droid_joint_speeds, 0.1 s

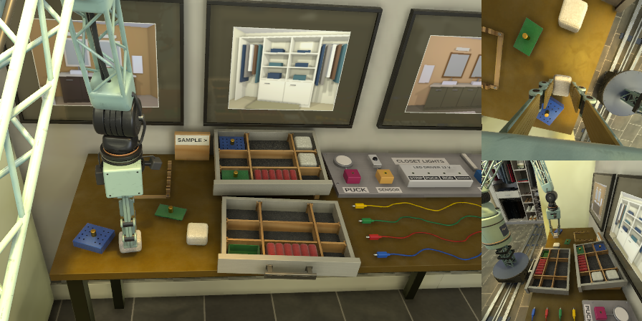R joints 7 47 116 0 17 76, 709 -88 813, -1 0 -100, -99 -12 1, 46. Torso joints 149. Camera -110 -226 1633, 80 -13 -58, -10 -99 7

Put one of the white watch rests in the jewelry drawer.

[0.00, -0.08, 0.01, 0.00, 0.07, 0.00, 0.74, 0.000]
